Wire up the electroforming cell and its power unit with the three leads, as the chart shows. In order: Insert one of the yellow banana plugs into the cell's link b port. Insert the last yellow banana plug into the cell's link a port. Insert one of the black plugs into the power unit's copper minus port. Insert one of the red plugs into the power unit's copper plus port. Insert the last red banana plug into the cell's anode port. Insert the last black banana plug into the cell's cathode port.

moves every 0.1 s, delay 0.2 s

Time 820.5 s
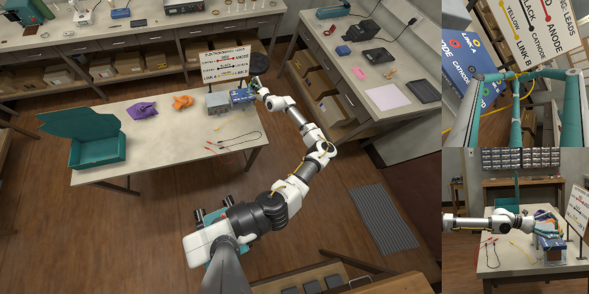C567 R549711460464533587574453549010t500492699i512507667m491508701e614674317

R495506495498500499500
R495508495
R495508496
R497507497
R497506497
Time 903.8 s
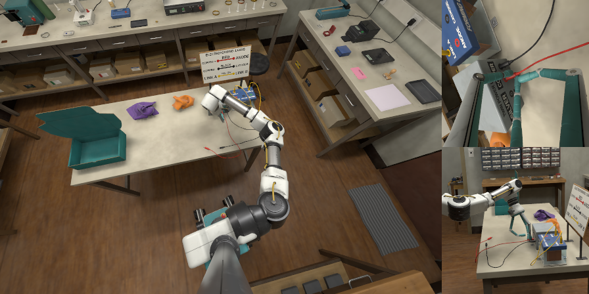C567 R501737418524588540437546437009t500486702i512507667m495503699e562678346

hold
Rt500491500m491505500
Rt500488499m489506499
Rt500488499m491507498
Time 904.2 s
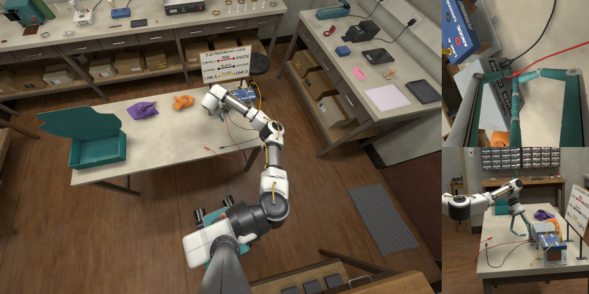C567 R501737419523588541437546437011t500485702i512507667m493503699e562678346

Rt500499499m494505500
Rt500506499m500500501
Rt500508499m502498502
Rt500506499
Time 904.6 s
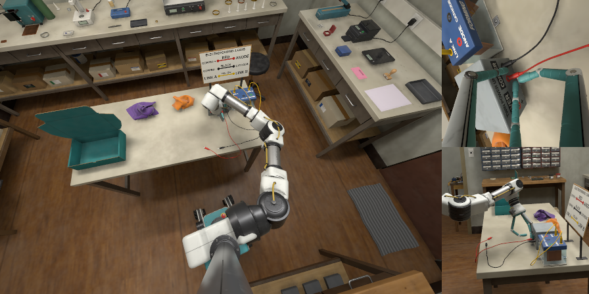C567 R501737419523588541437546437024t500478701i512507667m483510699e562678346

hold
Rt500502500
Rt500501500m501500500
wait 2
R501500494
